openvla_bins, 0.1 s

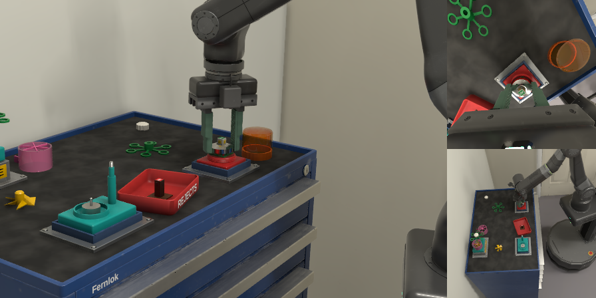R -4 -8 1322, -3 95 30, 93 -8 35, 41. Base. Camera 445, 3 -95 -31

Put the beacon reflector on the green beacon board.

128 128 128 128 128 128 122 128 128 128
